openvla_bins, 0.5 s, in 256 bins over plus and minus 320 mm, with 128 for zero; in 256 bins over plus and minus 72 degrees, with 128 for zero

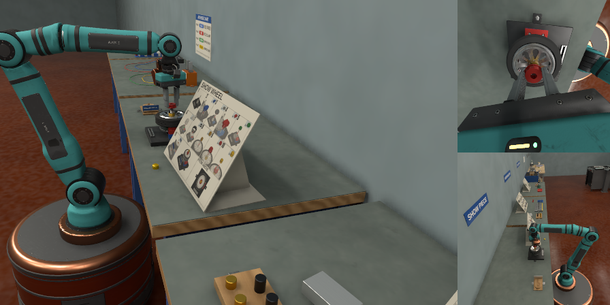R -227 -195 1412, -4 92 40, -79 22 -57, 32. Base. Camera 535, 4 -92 -40

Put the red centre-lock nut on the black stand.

128 132 130 128 128 128 50 128 128 128
